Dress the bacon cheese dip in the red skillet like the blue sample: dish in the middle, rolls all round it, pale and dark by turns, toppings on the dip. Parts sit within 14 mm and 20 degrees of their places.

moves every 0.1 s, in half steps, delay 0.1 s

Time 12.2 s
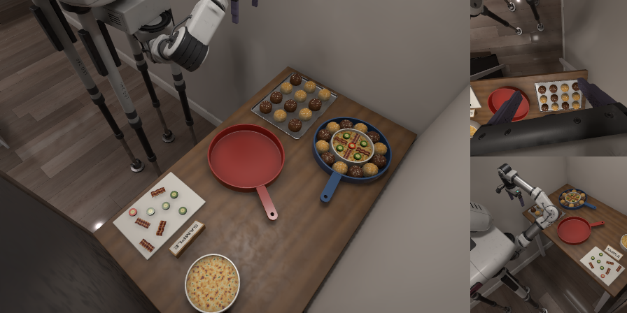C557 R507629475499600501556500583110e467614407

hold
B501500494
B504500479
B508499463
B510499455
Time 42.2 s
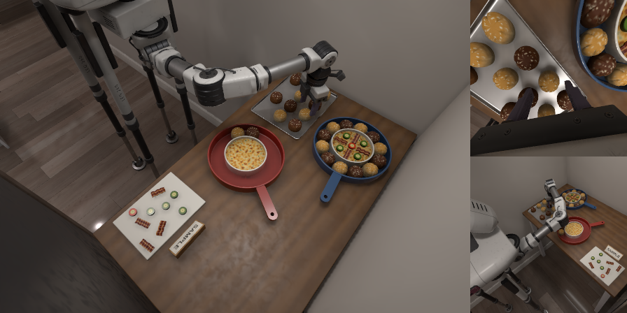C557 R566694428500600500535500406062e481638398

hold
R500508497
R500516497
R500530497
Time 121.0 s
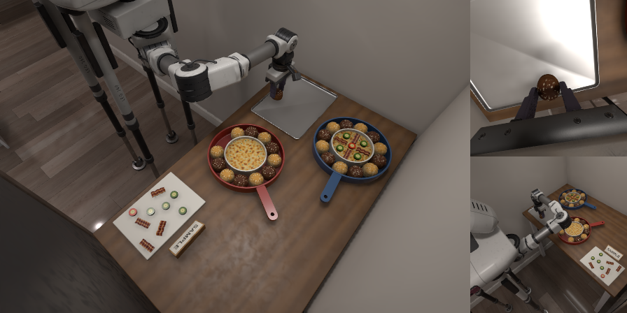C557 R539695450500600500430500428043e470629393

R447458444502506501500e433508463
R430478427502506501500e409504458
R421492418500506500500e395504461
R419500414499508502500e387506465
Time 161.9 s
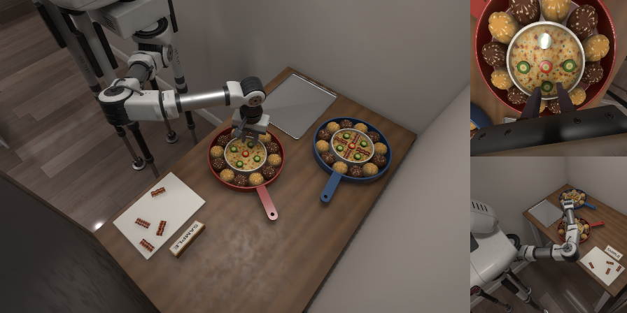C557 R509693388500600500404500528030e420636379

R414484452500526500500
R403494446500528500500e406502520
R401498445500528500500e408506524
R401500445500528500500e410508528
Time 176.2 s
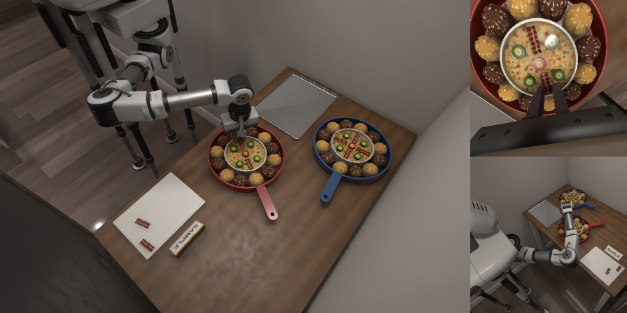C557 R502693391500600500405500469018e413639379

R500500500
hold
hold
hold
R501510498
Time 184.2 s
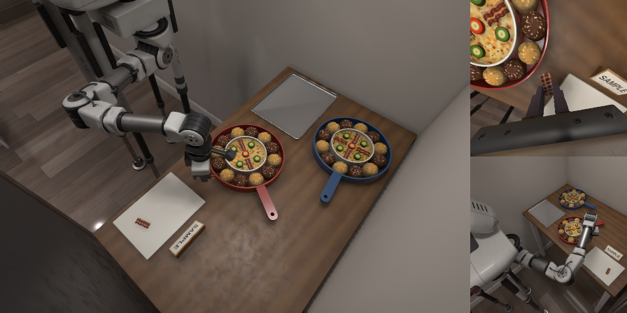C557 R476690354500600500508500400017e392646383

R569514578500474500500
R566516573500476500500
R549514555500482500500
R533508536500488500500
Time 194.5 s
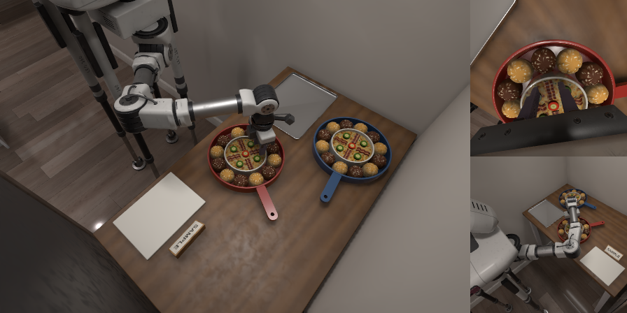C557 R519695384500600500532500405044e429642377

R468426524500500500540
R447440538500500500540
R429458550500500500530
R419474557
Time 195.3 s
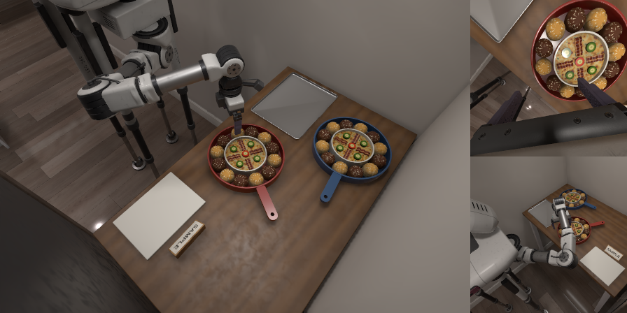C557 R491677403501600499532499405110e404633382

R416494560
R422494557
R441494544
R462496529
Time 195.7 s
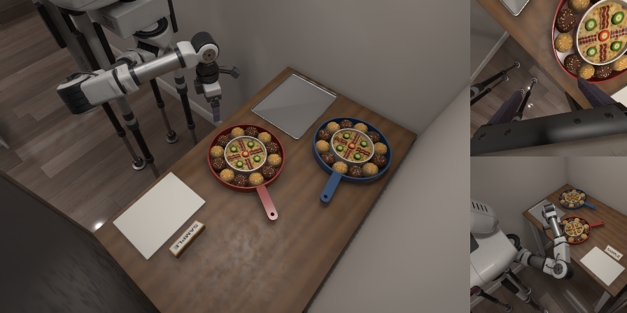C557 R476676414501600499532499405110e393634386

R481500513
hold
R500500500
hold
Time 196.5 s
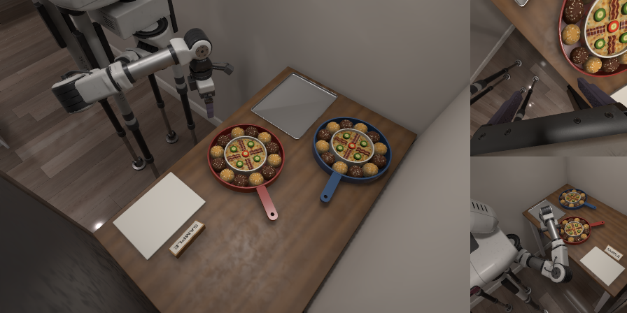C557 R473675416500600500532500405110e389634387

hold
hold
hold
hold
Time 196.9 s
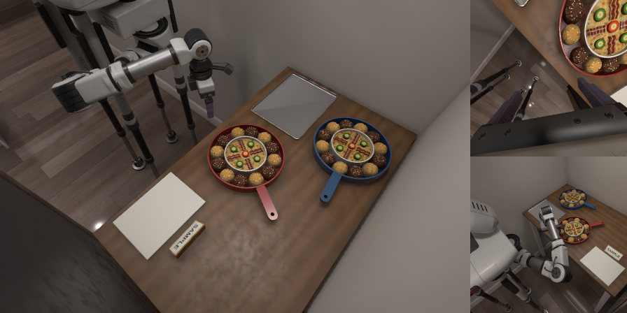C557 R473675416500600500532500405110e389634387

done
